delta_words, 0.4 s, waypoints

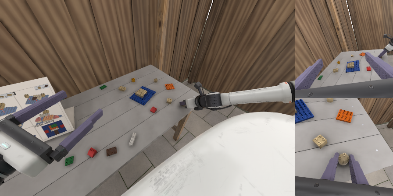R 244 538 479, -16 76 62, 97 0 25, 31. L -202 245 211, 39 13 91, 90 14 -41, 128. Base. Camera 559, 0 72 70, 100 0 0

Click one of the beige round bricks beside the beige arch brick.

R left 19 up 28 away 12 tipaway 0 close 31 L right 0 B500500500
